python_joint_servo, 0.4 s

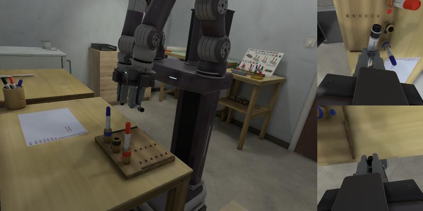R joints -32 12 45 99 -9 22 41, 353 -19 870, 7 -3 -100, 0 -100 3, 13. L joints -4 23 13 119 17 21 64, 404 145 913, 6 -11 -99, 97 -24 9, 15. Torso joints 690. Base. Camera 786 668 1155, -65 -68 -35, -75 66 10
right.servo_j([-0.567, 0.210, 0.784, 1.726, -0.165, 0.382, 0.722])
right.gripper.move(0.013)
left.servo_j([-0.062, 0.410, 0.220, 2.081, 0.289, 0.374, 1.122])
left.gripper.move(0.015)
torso.move(0.690)
base.move(0.000, 0.000, 0.000)

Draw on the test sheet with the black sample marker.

right.servo_j([-0.461, 0.158, 0.815, 1.799, 0.180, 0.306, 0.359])
right.gripper.move(0.000)
left.servo_j([-0.258, 0.460, 0.134, 1.956, -0.023, 0.461, 1.503])
left.gripper.move(0.000)
